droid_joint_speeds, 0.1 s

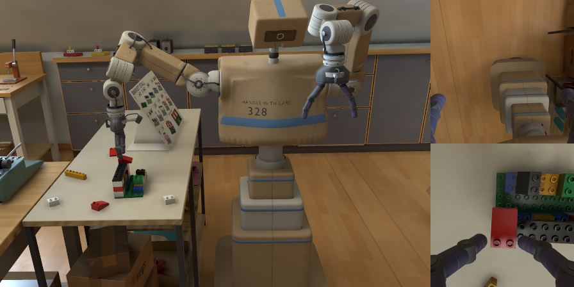R joints 19 123 -25 114 -71 26 101, 224 -561 104, -1 1 -100, 100 10 -1, 34, tips 0 -25 145, 0 25 146. L joints 155 -1 -129 77 -73 68 -114, 388 128 293, 0 0 -100, 0 -100 0, 126, tips 0 75 146, 0 -74 147. Torso joints 373. Base. Camera 1529 -171 666, -93 -4 -38, -3 100 -3

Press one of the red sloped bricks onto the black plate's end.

[0.50, 0.49, -0.52, 0.00, 0.00, 0.37, -1.37, 0.56, 0.000, 0.000, 0.000, 0.000, 0.000, 0.000, 0.01, -0.01, 0.00, -0.01, 0.00, 0.01, 0.00, 0.00, 0.000, 0.000, 0.000, 0.000, 0.000, 0.000, -0.002, 0.000, 0.000, 0.00]
